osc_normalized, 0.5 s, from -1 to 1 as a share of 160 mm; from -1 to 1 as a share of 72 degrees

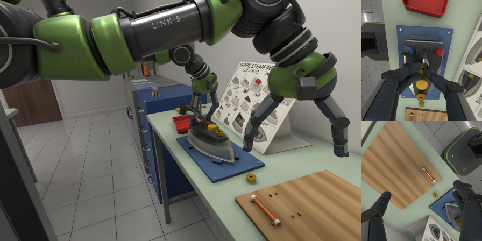R 510 -341 174, 0 0 -100, -77 64 0, 126, tips 0 -72 145, 12 71 147, -12 71 146. L 528 18 115, -2 1 -100, 100 -4 -2, 3, tips 0 11 146, 12 -9 146, -12 -10 147. Base. Camera 235 -558 344, 31 89 -35, 93 -35 -8

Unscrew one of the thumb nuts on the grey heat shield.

[0.002, 0.001, -0.001, 0.000, 0.000, 0.000, -1.00, 0.000, 0.000, 0.000, 0.000, 0.000, 0.000, 0.000, 0.000, 0.000, 0.006, 0.001, -0.057, 0.001, 0.002, 0.319, 0.95, 0.000, 0.000, 0.000, 0.000, 0.000, 0.000, 0.000, 0.000, 0.000, 0.000, 0.000, 0.000]
